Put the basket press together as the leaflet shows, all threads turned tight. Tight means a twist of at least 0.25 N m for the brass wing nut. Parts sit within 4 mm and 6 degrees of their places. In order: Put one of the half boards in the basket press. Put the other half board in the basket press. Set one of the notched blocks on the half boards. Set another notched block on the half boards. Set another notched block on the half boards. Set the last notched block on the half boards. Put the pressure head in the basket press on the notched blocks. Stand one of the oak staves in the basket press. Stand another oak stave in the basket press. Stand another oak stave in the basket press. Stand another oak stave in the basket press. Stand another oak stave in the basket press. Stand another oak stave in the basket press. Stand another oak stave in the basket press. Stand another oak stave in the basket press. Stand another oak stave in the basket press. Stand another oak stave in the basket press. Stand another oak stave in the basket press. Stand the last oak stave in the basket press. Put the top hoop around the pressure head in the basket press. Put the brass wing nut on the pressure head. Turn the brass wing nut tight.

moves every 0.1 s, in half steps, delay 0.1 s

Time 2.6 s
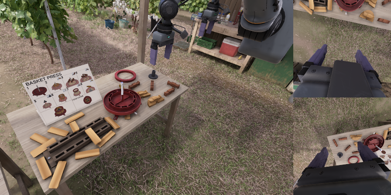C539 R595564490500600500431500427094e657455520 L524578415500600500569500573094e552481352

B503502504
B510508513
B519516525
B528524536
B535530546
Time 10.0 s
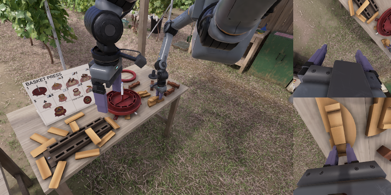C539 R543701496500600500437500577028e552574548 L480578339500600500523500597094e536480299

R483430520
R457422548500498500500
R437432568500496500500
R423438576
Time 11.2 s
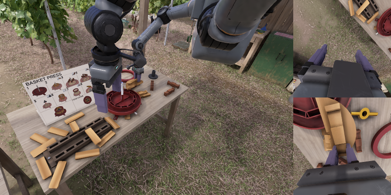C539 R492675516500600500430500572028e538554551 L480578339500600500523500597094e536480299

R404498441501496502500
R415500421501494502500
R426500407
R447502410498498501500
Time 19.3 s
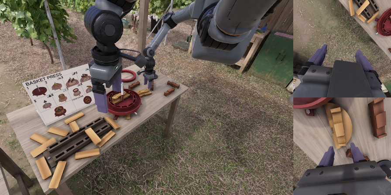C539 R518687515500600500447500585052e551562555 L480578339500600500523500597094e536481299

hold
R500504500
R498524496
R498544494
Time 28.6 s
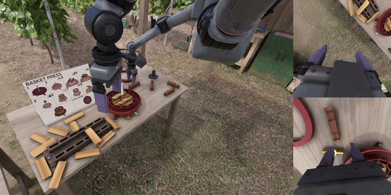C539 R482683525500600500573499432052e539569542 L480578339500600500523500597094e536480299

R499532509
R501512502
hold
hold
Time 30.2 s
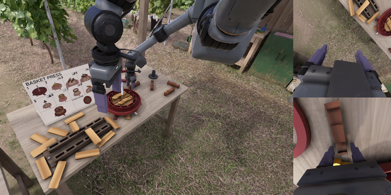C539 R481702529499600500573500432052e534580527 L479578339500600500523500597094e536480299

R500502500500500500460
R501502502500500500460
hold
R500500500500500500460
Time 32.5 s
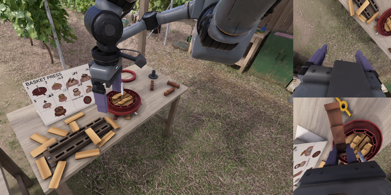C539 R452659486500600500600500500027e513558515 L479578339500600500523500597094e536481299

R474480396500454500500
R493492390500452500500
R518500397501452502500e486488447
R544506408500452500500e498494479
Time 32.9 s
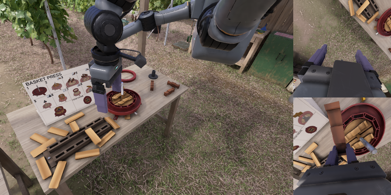C539 R449655463500600500594500535027e507555497 L479578339500600500523500597094e536481299

R561514424500454500500e502506499
R568538456500460500500e509518516
R567560489500466500500e513528525
R559570512499472498500e518532527
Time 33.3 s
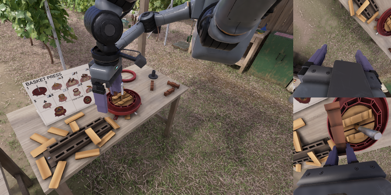C539 R462661450500600501577500564027e507555495 L479578339500600500523500597094e536480299

R548570521500480500500e519532525
R533560523
R521546519500498500500
R508524510
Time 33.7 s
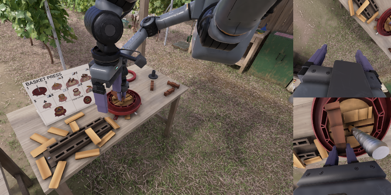C539 R472675454500600501568500573027e510563500 L480578339500600500523500597094e536481299

hold
hold
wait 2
R500506500
R499512498498500501500
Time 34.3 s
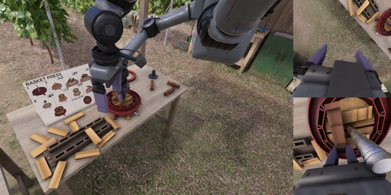C539 R472677455500600500568500573027e511564500 L480578339500600500523500597094e536481299

R501516497
R500516500
R500516500
R500516500
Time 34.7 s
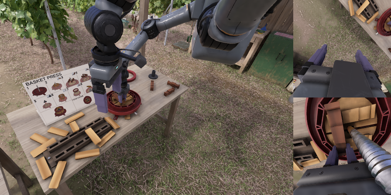C539 R472681455500600499568501573027e512566499 L480578339500600500523500597094e536481299

hold
R502512499
hold
hold
R502502499
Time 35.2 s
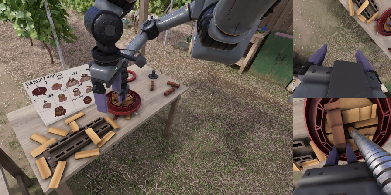C539 R472681455500600500568500573027e512567498 L479578339500600500523500597094e536481299

R502490499
R500480500
R496474502
R500484500
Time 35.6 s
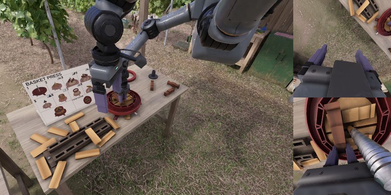C539 R472679455500600499568501573027e512566500 L480578339500600500523500597094e536481299

R500494500
hold
hold
R500506500
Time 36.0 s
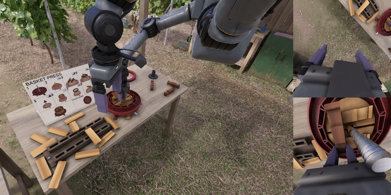C539 R472677455500600499568500573027e512564501 L480578339500600500523500597094e536481299

R500514500502500499500
R502518499
R501518497
R500518500
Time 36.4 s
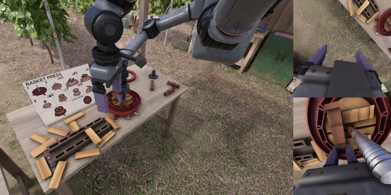C539 R472680455500600500568500573027e512566499 L480578339500600500523500597094e536481299

R500516500501500502500
hold
R500504500
hold
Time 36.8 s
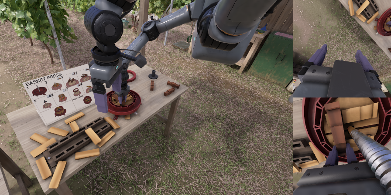C539 R472683455500600500568500573027e513568497 L480578339500600500523500597094e536481299

hold
R500500500500500500510
R500500500500500500509
hold
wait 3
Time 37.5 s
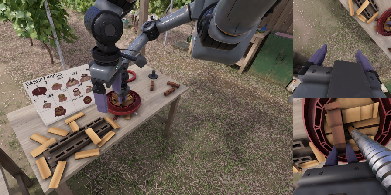C539 R472683455500600500568500573035e513568497 L480578339500600500523500597094e536481299

R501494502
R503464503
R511438511500504500500
R541452537500514500500
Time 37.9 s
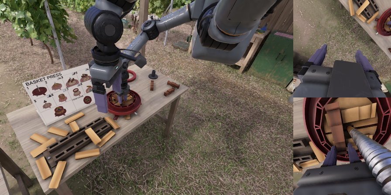C539 R473680455500600500568500573036e512566499 L480578339500600500523500597094e536481299

R577480559499524498516e527488599
R596496573499530498500e542496606
R597500576500532500500e553498606
R598502578500532500500
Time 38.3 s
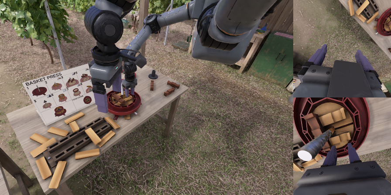C539 R487673466500600500579500561036e517562520 L480578339500600500523500597094e536480299

R597504581499530498500
R587506587499530498500
R578510593500532500500
R564516601500532500500
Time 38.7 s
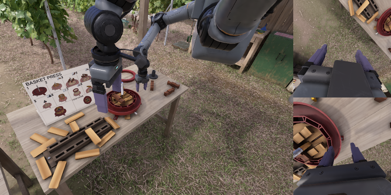C539 R507673485500600500591500540052e532562541 L480578339500600500523500597094e536481299

R556522607499530498500e579482564
R549522612500530500500e578478556
R547522612500530500500e578480547
R547526612500530500500e575482538
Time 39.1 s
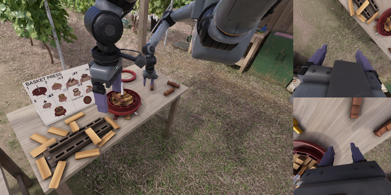C539 R519677508500600500599500517052e550558556 L479578339500600500523500597094e536481299

R542528604500530500500e562484528
R529538570500520500500
R515548535500510500500
R505534511
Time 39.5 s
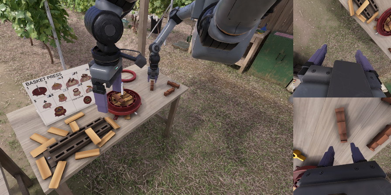C539 R528684530500600500600500497052e563556562 L480578339500600500523500597094e536480299

hold
hold
hold
hold
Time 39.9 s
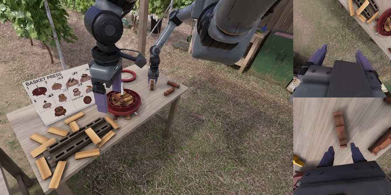C539 R529689531500600500600500495052e562558562 L480578339500600500523500597094e536480299

hold
R503524497
R506546493
R505548491
R501538497
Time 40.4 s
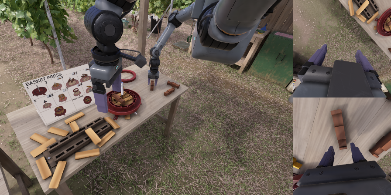C539 R530694531500600500600500495052e561562560 L480578339500600500523500597094e536480299

R498532501
R500528500
R500518500
R500506500500502500500
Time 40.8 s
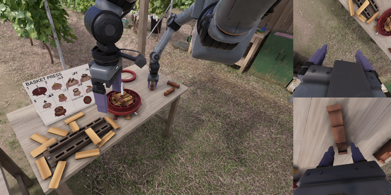C539 R530701530500600500600500495052e559567556 L480578339500600500523500597094e536480299

hold
R500500500500500500460
R501500502500500500460
R501500502500500500460
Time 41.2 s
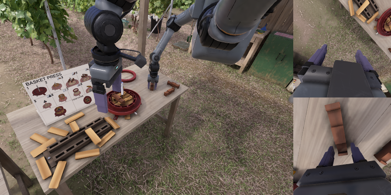C539 R530702530500600500600500495052e559568556 L480578339500600500523500597094e536480299

hold
hold
R500500500500500500460
R500500500500500500470
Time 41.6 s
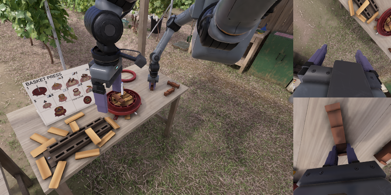C539 R530702530500600500600500495028e559567556 L480578339500600500523500597094e536480299

hold
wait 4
R494464492500496500500
R484430478500492500500e499456524
R464422456500480500500
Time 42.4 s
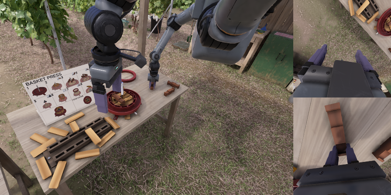C539 R529697529500600500600500497027e559566557 L480578339500600500523500597094e536480299

R447428431500470500500
R437430416500466500500
R437432416500464500500
R437440416500462500500e427486466
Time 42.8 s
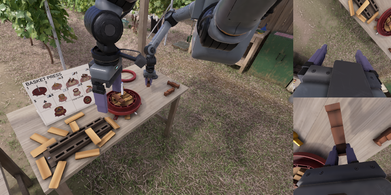C539 R518681514500600500598501519027e553559557 L479578339500600500523500597094e536481299

R435450412500462500500
R432466409501462497500
R430480406501460497500
R427490403500458500500
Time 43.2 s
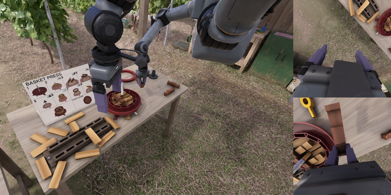C539 R503671494501600500588499547027e536557548 L480578339500600500523500597094e536480299

R427496405501460502500e424504413
R436506414501466502500e435504412
R446516427500472500500
R463530453500484500500
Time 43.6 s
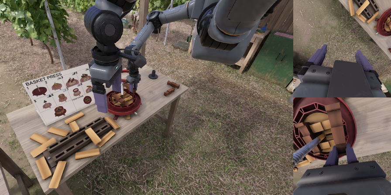C539 R488671474500600500571500570027e520559528 L479578339500600500523500597094e536481299

R478536474
R492526490
hold
hold
